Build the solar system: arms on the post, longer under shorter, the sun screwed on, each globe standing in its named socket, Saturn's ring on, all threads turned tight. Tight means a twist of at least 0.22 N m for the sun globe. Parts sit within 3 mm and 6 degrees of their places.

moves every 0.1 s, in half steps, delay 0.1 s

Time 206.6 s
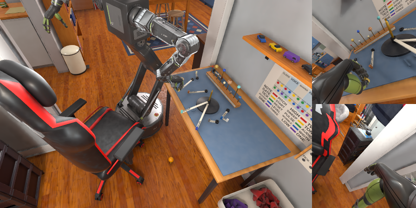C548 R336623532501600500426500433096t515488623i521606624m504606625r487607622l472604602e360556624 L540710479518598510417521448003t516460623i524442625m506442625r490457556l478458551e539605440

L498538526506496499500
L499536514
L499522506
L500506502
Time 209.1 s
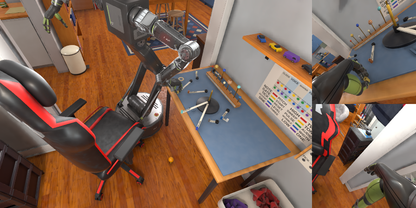C548 R336623532501600500426500433096t515488623i521606624m504606625r487607622l472604602e360556624 L540719483518597513418522447016t516466623i525435626m506436625r490457557l478458551e542616446

Lm501499500r500501506l500501503
Li499501499m501502500l500500502
Lr500500504l500500502
L500496500i500501500m500501500
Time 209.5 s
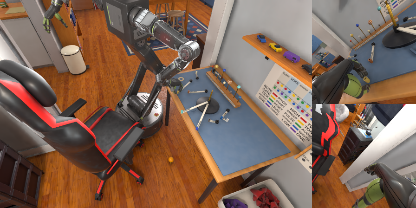C548 R336623532501600500426500433096t515488623i521606624m504606625r487607622l472604602e360556624 L540719483518597513418522447024t515472624i524433625m507433625r490459563l478460556e542616446

Lr500500502
L498488500t500511500i500489500m500489500r500500502l500500501
L496472499t500520500i500480500m500480500l500500501
L490462498500494500500
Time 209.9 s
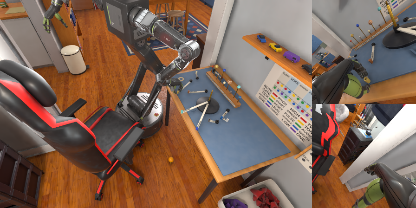C548 R336623532501600500426500433096t515488623i521606624m504606625r487607622l472604602e360556624 L540717483518597513418522447034t515477624i524428625m507428625r490460566l478460558e542613444

L479468495498486498500
L459476489495478497500l501501501
L441482479493472494500
L430494472490470492500
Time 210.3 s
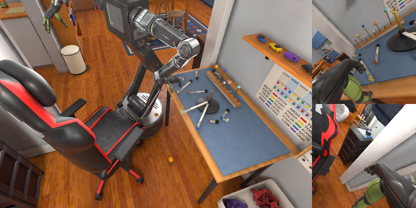C548 R336623532501600500426500433096t515488623i521606624m504606625r487607622l472604602e360556624 L533711481518598512426522437064t515492624i524414625m507414625r490460566l479461559e540609441

L428510465484474490500
L430526457478482489500
L435546451474492486500
L444562446473502484500
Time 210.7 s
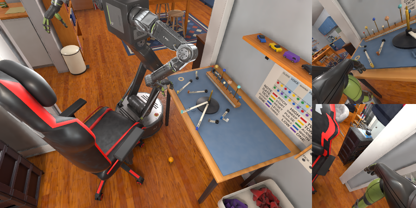C548 R336623532501600500426500433096t515488623i521606624m504606625r487607622l472604602e360556624 L517714472525597503439518423064t515493624i524414625m507414625r490460566l479461559e539625447

L455570445473512484500
L464576443473520484500
L476578443474524486500
L486578444476528486500
